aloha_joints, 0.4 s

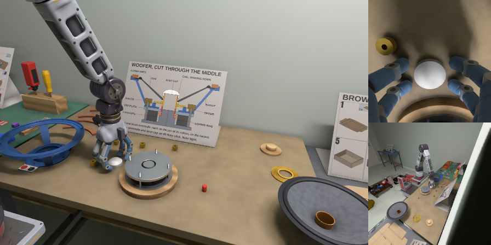R joints 24 22 131 1 26 -5, 673 -162 16, 0 1 -100, 94 -35 0, 53, tips 18 -35 147, 18 34 146, -18 35 147, -18 -35 147. Torso joints 330. Base. Camera 109 -533 488, 87 21 -45, 26 -96 5
[0.421, 0.390, 2.293, 0.019, 0.461, -0.081, 0.42, 0.018, -0.035, 0.147, 0.018, 0.034, 0.146, -0.018, 0.035, 0.147, -0.018, -0.035, 0.147, 0.330, 0.000, 0.000, 0.000]

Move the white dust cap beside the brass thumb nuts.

[0.421, 0.391, 2.294, 0.019, 0.459, -0.080, 0.35, 0.018, -0.030, 0.147, 0.018, 0.029, 0.146, -0.018, 0.030, 0.147, -0.018, -0.030, 0.147, 0.330, 0.000, 0.000, 0.000]
